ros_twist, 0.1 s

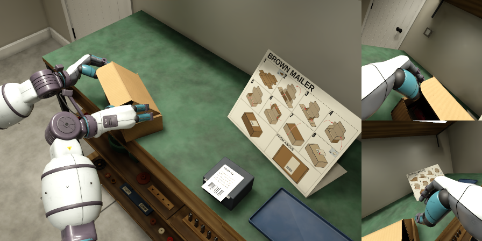R 686 -161 1049, 72 35 -60, 57 -78 24, 41, tips 21 28 154, 30 89 155, 6 89 155. L 795 135 969, 71 -60 -36, -67 -74 -9, 0, tips 23 -47 153, 31 -68 154, 6 -64 154. Base. Camera 243 -848 1866, 46 50 -73, 73 -69 -1

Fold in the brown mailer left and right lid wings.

right_twist: {linear: {x: 0.052, y: 0.089, z: 0.122}, angular: {x: -0.99, y: 0.50, z: 0.50}}
right_gripper: {position: 0.042}
right_thumb: {thumb_x: 0.000, thumb_y: 0.000, thumb_z: 0.000}
right_index: {index_x: 0.000, index_y: 0.000, index_z: 0.000}
right_middle: {middle_x: 0.000, middle_y: 0.000, middle_z: 0.000}
left_twist: {linear: {x: 0.000, y: 0.000, z: 0.000}, angular: {x: 0.00, y: 0.00, z: 0.00}}
left_gripper: {position: 0.000}
left_thumb: {thumb_x: 0.000, thumb_y: 0.000, thumb_z: 0.000}
left_index: {index_x: 0.000, index_y: 0.000, index_z: 0.000}
left_middle: {middle_x: 0.000, middle_y: 0.000, middle_z: 0.000}
cmd_vel: {linear: {x: 0.000, y: 0.000}, angular: {z: 0.00}}
